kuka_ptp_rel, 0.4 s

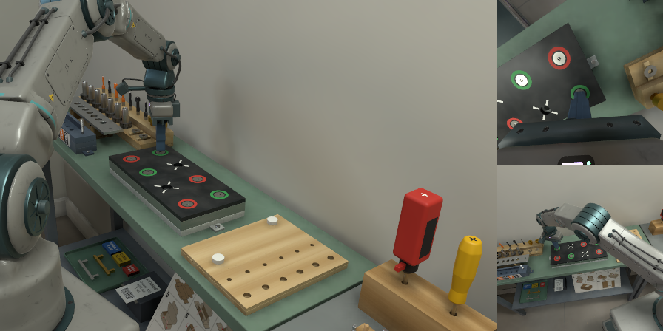R joints -39 60 -16 60 16 62 60, 628 353 62, 0 0 -100, 59 81 0, 0. Torso joints 531. Base. Camera -146 -526 552, 72 56 -42, 63 -77 6

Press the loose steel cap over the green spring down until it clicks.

PTP_REL {A1 0.05, A2 0.28, A3 0.06, A4 0.05, A5 0.04, A6 -0.34, A7 -0.05}
